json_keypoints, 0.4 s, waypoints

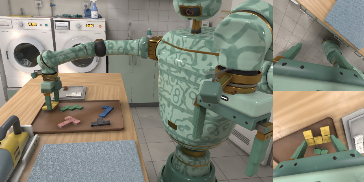R 565 -395 31, 0 0 -100, -55 -84 0, 79. L 401 406 233, 0 0 -100, 0 -100 0, 110. Base. Camera 715 606 469, -49 -80 -36, -86 51 3
{"right": {"points": [564.8, -395.0, 151.2, 591.6, -353.3, 31.2, 537.4, -436.1, 31.2]}, "left": {"points": [400.9, 405.6, 352.6, 400.7, 340.5, 232.6, 400.6, 470.5, 232.6]}, "base": [0.0, 0.0, 0.000]}

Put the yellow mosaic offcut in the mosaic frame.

{"right": {"points": [533.9, -453.7, 187.8, 539.1, -412.9, 67.9, 528.5, -494.2, 67.8]}, "left": {"points": [400.4, 405.7, 352.7, 400.3, 340.7, 232.7, 400.2, 470.7, 232.7]}}
